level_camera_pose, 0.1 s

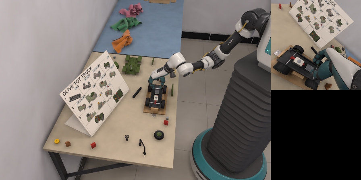R 123 1006 1060, 2 100 -2, -99 2 16, 28, tips 15 26 124, 24 68 125, 6 68 125, -10 40 66, -22 39 59. Base. Camera 1877, -1 70 72, 100 1 0
R531751515502600498401502516028t500500500i500500500m500500500r500500500l500500500 B500500500

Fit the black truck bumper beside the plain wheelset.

R525746517501600498403501523027l501500500
